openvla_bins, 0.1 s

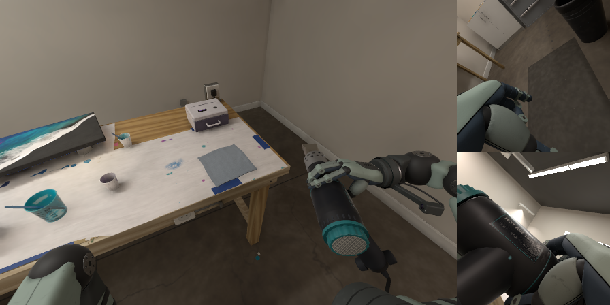R 201 89 404, -71 65 27, -71 -65 -29, 59, tips 12 5 104, 20 82 106, 3 72 105, -12 68 104. L -364 656 490, -5 72 69, 64 -51 58, 61, tips 12 11 103, 13 -89 104, 5 -37 63, -9 -34 55. Base. Head -25 40. Camera 1463, -2 -75 -66

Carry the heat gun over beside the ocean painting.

126 128 126 129 129 128 139 128 128 128 128 128 128 128 128 128 128 128 128 127 129 128 129 128 128 193 128 128 128 128 128 128 128 128 128 128 128 128 128 129 128 128 128
